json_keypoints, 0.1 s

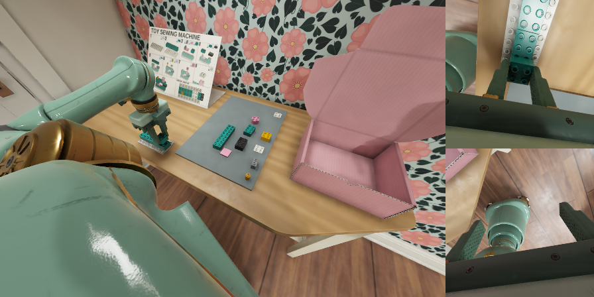R 457 -227 229, 0 0 -100, 0 -100 0, 110. L 243 485 57, 0 0 -100, 94 35 0, 31. Base. Head 49 49. Camera 159 59 424, 43 50 -75, 75 -66 0
{"right": {"points": [456.8, -227.2, 349.1, 456.6, -162.2, 229.1, 456.6, -292.2, 229.1]}, "left": {"points": [243.0, 484.6, 176.7, 266.5, 493.4, 56.6, 219.1, 475.7, 56.7]}, "base": [0.0, 0.0, 0.000], "head": [0.851, 0.851]}

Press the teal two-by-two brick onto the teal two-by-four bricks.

{"right": {"points": [456.7, -227.3, 349.1, 456.6, -162.3, 229.1, 456.7, -292.3, 229.2]}, "left": {"points": [242.7, 485.2, 176.3, 261.0, 492.2, 56.2, 223.8, 478.4, 56.3]}, "base": [0.0, -0.1, 0.000]}
